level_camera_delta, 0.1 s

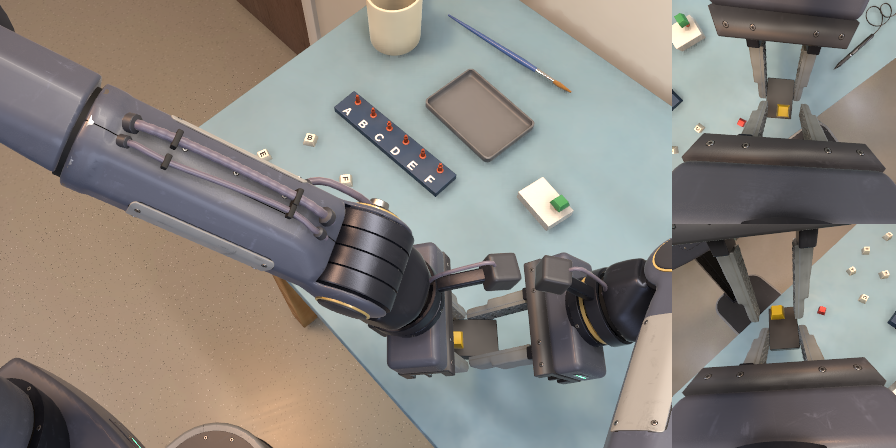R 86 677 189, -71 71 3, 4 0 100, 40. L 55 655 184, 37 93 -1, -4 0 -100, 44. Camera 1573, -9 90 44, 100 10 0

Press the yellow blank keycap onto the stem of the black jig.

R500499500500500500460 L493493500
